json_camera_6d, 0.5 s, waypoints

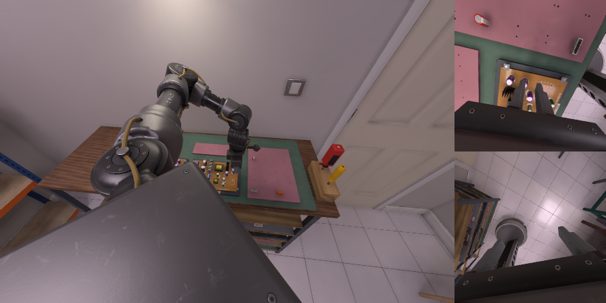R 585 356 80, 0 69 73, 59 59 -56, 110. L 43 82 755, 0 68 73, -10 73 -68, 21. Base. Head 54 47. Camera 688, 0 -69 -73
{"right": {"position": [0.585, 0.356, 0.080], "rotation": [0.809, -0.427, 0.404, 0.588, 0.587, -0.557], "gripper": 0.110}, "left": {"position": [0.043, 0.082, 0.755], "rotation": [0.995, 0.071, -0.069, -0.099, 0.726, -0.681], "gripper": 0.021}, "base": [0.000, 0.000, 0.000], "head": [0.942, 0.813]}

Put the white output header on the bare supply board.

{"right": {"position": [0.587, 0.356, 0.080], "rotation": [0.809, -0.426, 0.405, 0.588, 0.588, -0.556], "gripper": 0.110}, "left": {"position": [0.120, 0.147, 0.706], "rotation": [0.995, 0.074, -0.067, -0.100, 0.724, -0.682], "gripper": 0.021}, "base": [0.000, 0.000, 0.000], "head": [0.939, 0.813]}
